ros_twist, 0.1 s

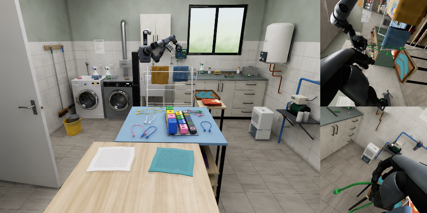R 535 -206 563, -4 14 -99, 100 2 -4, 0, tips 18 46 107, 25 60 107, 6 45 63, -14 43 56. L 455 120 561, 62 -20 -76, 0 97 -26, 96, tips 17 13 122, 29 -106 123, 6 -107 125, -18 -107 121. Base. Camera 164 -2982 736, 4 94 -34, 100 -4 0

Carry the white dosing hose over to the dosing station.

right_twist: {linear: {x: 0.000, y: 0.000, z: 0.000}, angular: {x: 0.00, y: 0.00, z: 0.00}}
right_gripper: {position: 0.000}
right_thumb: {thumb_x: 0.000, thumb_y: 0.000, thumb_z: 0.000}
right_index: {index_x: 0.000, index_y: 0.000, index_z: 0.000}
right_middle: {middle_x: 0.000, middle_y: 0.000, middle_z: 0.000}
right_ring: {ring_x: 0.000, ring_y: 0.000, ring_z: 0.000}
left_twist: {linear: {x: 0.000, y: 0.000, z: 0.000}, angular: {x: 0.00, y: 0.00, z: 0.00}}
left_gripper: {position: 0.096}
left_thumb: {thumb_x: 0.000, thumb_y: 0.000, thumb_z: 0.000}
left_index: {index_x: 0.000, index_y: 0.000, index_z: 0.000}
left_middle: {middle_x: 0.000, middle_y: 0.000, middle_z: 0.000}
left_ring: {ring_x: 0.000, ring_y: 0.000, ring_z: 0.000}
cmd_vel: {linear: {x: 0.120, y: -0.001}, angular: {z: -0.21}}
